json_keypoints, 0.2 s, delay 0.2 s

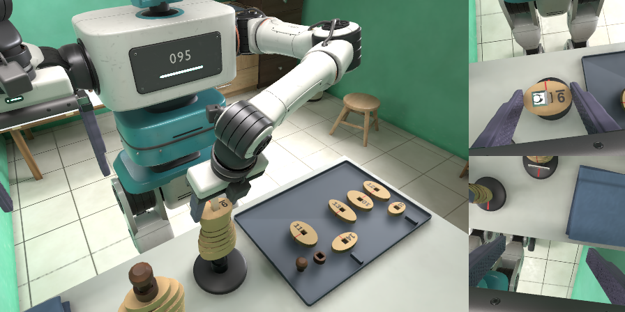R 300 -290 357, 0 0 -100, 0 -100 0, 128. L 355 -54 215, -41 0 -91, -1 100 0, 73. Base. Camera 750 -251 672, -68 42 -60, 54 84 -2
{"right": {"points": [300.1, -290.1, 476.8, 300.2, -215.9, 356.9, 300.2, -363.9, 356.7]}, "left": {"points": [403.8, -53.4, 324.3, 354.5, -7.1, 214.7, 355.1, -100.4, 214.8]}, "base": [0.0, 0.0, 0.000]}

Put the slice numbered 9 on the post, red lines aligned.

{"right": {"points": [299.8, -290.3, 476.5, 300.0, -216.1, 356.7, 299.9, -364.1, 356.4]}, "left": {"points": [404.1, -53.5, 322.4, 354.7, 0.3, 212.8, 355.3, -108.0, 212.9]}, "base": [-0.1, 0.0, 0.000]}
